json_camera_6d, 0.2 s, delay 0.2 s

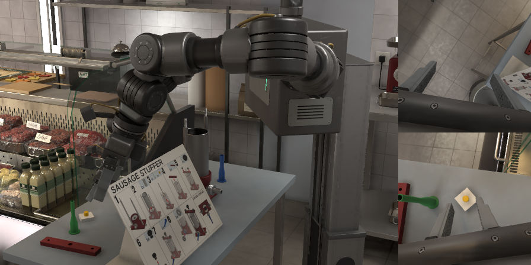R -361 210 1873, -53 80 29, 9 -29 95, 40. L -186 104 1127, -37 87 31, 11 -30 95, 98. Base. Camera 842, 0 -96 -29
{"right": {"position": [-0.361, 0.210, 1.873], "rotation": [-0.843, -0.531, -0.085, 0.088, -0.292, 0.952], "gripper": 0.040}, "left": {"position": [-0.186, 0.104, 1.127], "rotation": [-0.921, -0.388, -0.016, 0.108, -0.296, 0.949], "gripper": 0.098}, "base": [0.000, 0.000, 0.000]}

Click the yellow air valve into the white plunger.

{"right": {"position": [-0.365, 0.217, 1.873], "rotation": [-0.834, -0.548, -0.066, 0.114, -0.289, 0.950], "gripper": 0.040}, "left": {"position": [-0.186, 0.104, 1.127], "rotation": [-0.922, -0.386, -0.017, 0.105, -0.294, 0.950], "gripper": 0.098}, "base": [0.000, 0.000, 0.001]}
